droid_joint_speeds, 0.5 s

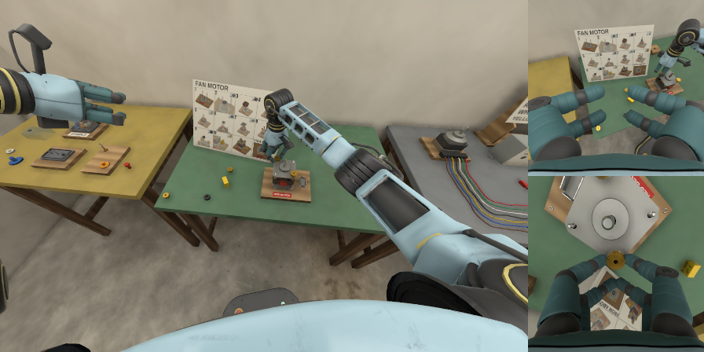R joints 64 12 -51 53 -130 98 97, 602 -137 941, 0 1 -100, -38 93 1, 19, tips 18 -18 130, 19 17 131, -19 6 127, -19 -6 127. L joints 43 48 -5 120 -107 88 -85, 523 225 1237, 67 -47 -57, -58 -82 0, 24, tips 19 20 109, 19 -20 109, -19 -20 109, -19 20 109. Torso joints 751. Base. Camera 128 -12 1444, 60 -11 -79, -17 -99 0

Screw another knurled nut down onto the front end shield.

[-0.08, 0.02, 0.15, 0.07, -0.12, 0.07, 1.23, 0.95, 0.000, -0.020, 0.006, 0.000, 0.034, 0.015, 0.000, 0.017, 0.007, 0.000, -0.017, 0.007, 0.01, 0.00, 0.00, 0.00, 0.00, 0.00, 0.00, 0.79, 0.000, 0.000, 0.000, 0.000, 0.000, 0.000, 0.000, 0.000, 0.000, 0.000, 0.000, 0.000, -0.001, 0.000, 0.000, 0.000]
